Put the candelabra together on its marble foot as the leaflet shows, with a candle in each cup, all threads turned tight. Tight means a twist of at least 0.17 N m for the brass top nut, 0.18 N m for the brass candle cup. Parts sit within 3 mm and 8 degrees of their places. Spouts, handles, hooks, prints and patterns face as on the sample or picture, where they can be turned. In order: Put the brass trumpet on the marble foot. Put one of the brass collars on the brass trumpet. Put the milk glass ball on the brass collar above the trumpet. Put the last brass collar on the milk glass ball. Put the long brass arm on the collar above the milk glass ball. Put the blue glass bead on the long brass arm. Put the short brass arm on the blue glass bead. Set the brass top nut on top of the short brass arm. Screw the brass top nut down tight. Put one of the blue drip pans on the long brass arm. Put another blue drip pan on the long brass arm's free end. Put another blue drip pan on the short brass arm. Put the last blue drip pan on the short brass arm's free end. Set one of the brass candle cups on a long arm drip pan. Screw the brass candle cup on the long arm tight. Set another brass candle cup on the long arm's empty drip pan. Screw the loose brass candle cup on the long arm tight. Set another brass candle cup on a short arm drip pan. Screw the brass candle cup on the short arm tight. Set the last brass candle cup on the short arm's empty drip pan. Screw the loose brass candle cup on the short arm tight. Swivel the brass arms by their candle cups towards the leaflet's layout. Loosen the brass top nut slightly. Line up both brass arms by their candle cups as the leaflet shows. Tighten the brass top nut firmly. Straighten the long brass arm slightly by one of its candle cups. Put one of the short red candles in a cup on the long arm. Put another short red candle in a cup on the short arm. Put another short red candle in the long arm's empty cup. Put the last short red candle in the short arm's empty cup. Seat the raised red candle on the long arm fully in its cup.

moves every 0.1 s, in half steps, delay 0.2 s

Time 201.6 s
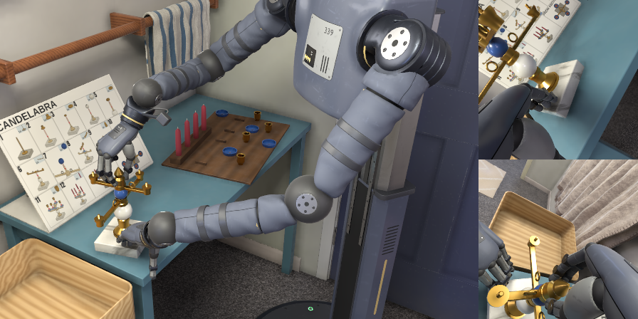C529 R431668523500600500422500438018t514528624i523562625m506561625r490543556l478542551e483625612 L448709498482598509552517416096t515512623i521394624m504394625r487393622l472396602e540639462

R500500498500504500500
hold
hold
R500500498502498500500t508517495i499492497m499492497
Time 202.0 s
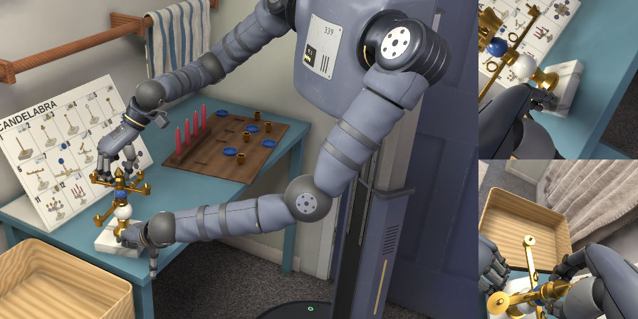C529 R431668523500600500417500445018t514528624i523562625m506561625r490543556l478542551e484626611 L448709498482598509552517416096t515512623i521394624m504394625r487393622l472396602e540639462

Rt503506499i500497499m500497499
R500500498500498500500t500499500i500501500m500501500
R500500498500494500500t500498500i499502500m500502500
R500500498500470500500t501497500i499504500m500503500
